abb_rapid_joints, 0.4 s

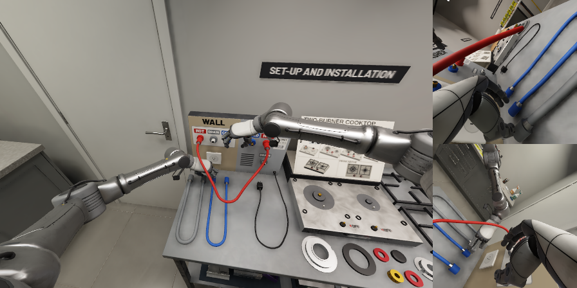R joints 77 46 -74 100 87 -37 -30, 696 7 1147, 35 14 -93, -6 99 12, 50, tips 13 17 134, 25 84 135, 7 84 136, -11 44 71. L joints 41 41 -50 88 78 -43 -57, 696 140 922, 36 -10 -93, -6 99 -13, 44, tips 14 -21 134, 25 -81 136, 7 -81 135, -11 -43 71. Torso joints 881. Base. Camera 143 13 1591, 77 11 -63, 14 -99 0
T_ROB_R: MoveAbsJ [77.0,45.6,-74.2,100.4,87.4,-36.8,-30.3], vmax, fine, tool0;
T_ROB_R: g_MoveTo 50.3;
T_ROB_R: Set_thumb [13.1,17.2,133.6];
T_ROB_R: Set_index [25.3,83.8,135.2];
T_ROB_R: Set_middle [7.0,83.6,135.6];
T_ROB_R: Set_ring [-10.8,43.7,71.4];
T_ROB_L: MoveAbsJ [40.6,40.7,-50.1,88.3,78.3,-42.7,-57.3], vmax, fine, tool0;
T_ROB_L: g_MoveTo 43.8;
T_ROB_L: Set_thumb [13.7,-20.9,133.8];
T_ROB_L: Set_index [25.4,-80.8,135.8];
T_ROB_L: Set_middle [7.1,-81.0,135.3];
T_ROB_L: Set_ring [-10.8,-43.3,71.3];
Set_torso [880.8];
Set_base [0.0,0.0,0.0];

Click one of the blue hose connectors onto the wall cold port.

T_ROB_R: MoveAbsJ [77.3,44.4,-74.5,100.6,85.6,-36.7,-28.3], vmax, fine, tool0;
T_ROB_R: g_MoveTo 50.7;
T_ROB_R: Set_thumb [13.2,16.8,133.4];
T_ROB_R: Set_index [25.3,83.9,135.2];
T_ROB_R: Set_middle [6.8,83.7,135.8];
T_ROB_R: Set_ring [-10.8,43.5,70.7];
T_ROB_L: MoveAbsJ [41.7,37.1,-51.5,87.3,73.1,-41.7,-53.1], vmax, fine, tool0;
T_ROB_L: g_MoveTo 44.3;
T_ROB_L: Set_thumb [13.9,-21.0,133.8];
T_ROB_L: Set_index [25.4,-80.9,135.8];
T_ROB_L: Set_ring [-10.8,-43.3,71.4];
Set_base [0.1,0.0,0.0];
